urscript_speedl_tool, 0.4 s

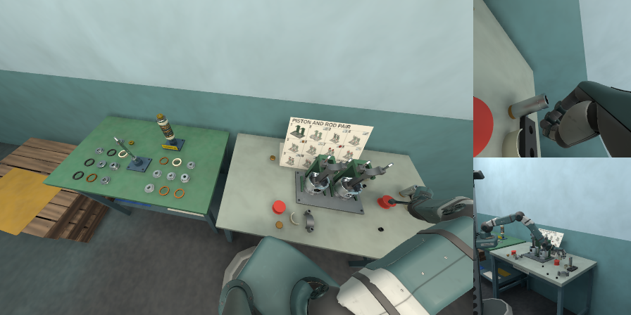R 874 743 270, 55 83 -1, 57 -37 73, 0, tips 13 44 122, 22 50 126, 4 51 126. Base. Head 40 55. Camera 841, 0 82 57, 100 0 0

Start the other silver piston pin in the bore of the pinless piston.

speedl(in_tool([-0.003, -0.001, 0.001, 0.00, 0.00, 0.00]), a=5)
rq_move(255)
set_thumb([0.000, 0.000, 0.000])
set_index([0.000, 0.000, 0.000])
set_middle([0.000, 0.000, 0.000])
set_base([0.000, 0.000, 0.183])
set_head([0.00, 0.00])
